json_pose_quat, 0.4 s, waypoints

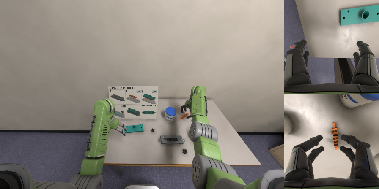R 627 -377 72, 0 0 -100, 89 45 -1, 46, tips 18 -31 147, 18 31 147, -18 31 147, -18 -31 147. L 422 194 135, -1 0 -100, 0 -100 0, 126, tips 18 74 147, 18 -74 147, -18 -74 147, -18 74 147. Base. Camera 123 4 746, 74 1 -67, 2 -100 0
{"right": {"position": [0.627, -0.377, 0.072], "rotation": [0.002, -0.525, -0.851, 0.002], "gripper": 0.046, "thumb": [0.018, -0.031, 0.147], "index": [0.018, 0.031, 0.147], "middle": [-0.018, 0.031, 0.147], "ring": [-0.018, -0.031, 0.147]}, "left": {"position": [0.422, 0.194, 0.135], "rotation": [0.001, 1.000, 0.000, -0.003], "gripper": 0.126, "thumb": [0.018, 0.074, 0.147], "index": [0.018, -0.074, 0.147], "middle": [-0.018, -0.074, 0.147], "ring": [-0.018, 0.074, 0.147]}, "base": [0.000, 0.000, 0.000]}

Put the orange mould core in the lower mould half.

{"right": {"position": [0.621, -0.379, 0.075], "rotation": [-0.002, -0.529, -0.849, 0.000], "thumb": [0.018, -0.031, 0.146]}, "left": {"position": [0.416, 0.192, 0.138], "rotation": [0.000, 1.000, 0.000, 0.000]}, "base": [0.017, 0.009, 0.000]}
